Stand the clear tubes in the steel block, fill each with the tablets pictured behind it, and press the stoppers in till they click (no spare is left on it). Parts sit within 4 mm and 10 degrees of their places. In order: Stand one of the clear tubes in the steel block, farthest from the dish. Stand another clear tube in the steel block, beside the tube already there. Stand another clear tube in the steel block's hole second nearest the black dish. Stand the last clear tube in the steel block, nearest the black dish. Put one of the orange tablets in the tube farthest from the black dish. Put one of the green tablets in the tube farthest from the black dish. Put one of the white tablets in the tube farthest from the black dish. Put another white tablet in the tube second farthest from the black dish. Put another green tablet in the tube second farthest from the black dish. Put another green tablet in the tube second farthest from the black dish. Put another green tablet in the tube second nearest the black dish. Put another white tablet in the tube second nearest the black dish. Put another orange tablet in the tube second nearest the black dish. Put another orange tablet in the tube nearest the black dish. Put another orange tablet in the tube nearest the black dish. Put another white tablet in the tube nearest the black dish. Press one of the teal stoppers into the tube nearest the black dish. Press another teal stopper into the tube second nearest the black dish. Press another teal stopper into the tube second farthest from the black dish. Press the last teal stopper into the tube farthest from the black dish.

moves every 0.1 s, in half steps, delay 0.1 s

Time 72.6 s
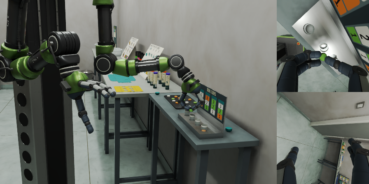C515 R475566432565554446542416466126t500425646i512574647m488574647e383551508 L568605550506600493584492447007t500513629i512488630m488489631e466556582

L527490371502512500500
L520490383502508500500
L515494400502506500500
L509500426502504500500t500497499m500502499
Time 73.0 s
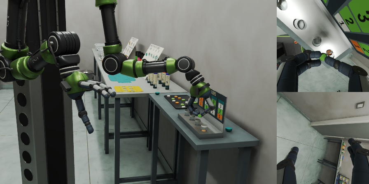C515 R475567432565554446542416466126t500425646i512574647m488574647e383550508 L572603530505600495581493442007t500513629i512488630m488489631e476555577

L506506452t500498499i500501499
L501506475
hold
hold
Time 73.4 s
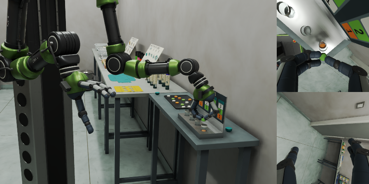C515 R475566432565554446542416466126t500425646i512574647m488574647e383550508 L573605523505600496580493441007t500513629i512488630m488489631e479554575

hold
hold
hold
hold
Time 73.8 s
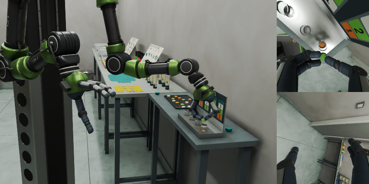C515 R475567432565554446542416466126t500425646i512574647m488574647e383550508 L573605523505600495580493441007t500513629i512488630m488489631e479554575

hold
L504508509
L512518518
L512526520502502500500
L510526516
L504522509
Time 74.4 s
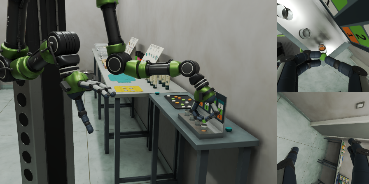C515 R475566432565554446542416466126t500425646i512574647m488574647e383550508 L575608526505600496580493440007t500513629i512488630m488489631e480554575

L501518504500500498500
hold
hold
L498500500
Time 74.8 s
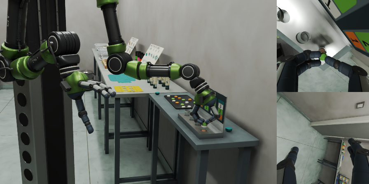C515 R475566432565554446542416466126t500425646i512574647m488574647e383550508 L576611526506600496580493440007t500513629i512488630m488489631e480554575

hold
hold
Lt500499499i500501500m500501500
Lt500501500i500501500m500501500
Lt500502500i500498500m500498500
